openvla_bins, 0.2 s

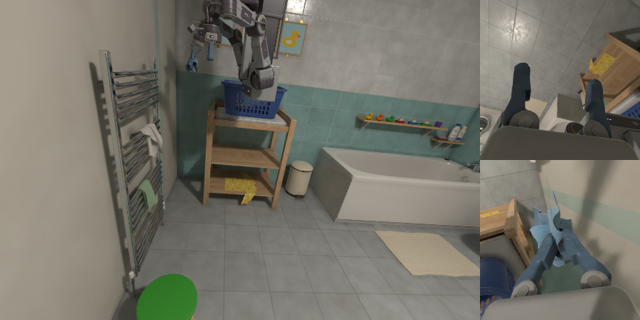R -314 -715 1375, -48 82 31, -86 -38 -34, 2. L -132 -450 894, -11 90 41, -21 -43 88, 72. Base. Camera 1303, 12 -90 -41

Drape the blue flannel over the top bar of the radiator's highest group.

128 128 128 128 128 128 0 128 128 128 128 128 128 255 104 122 102
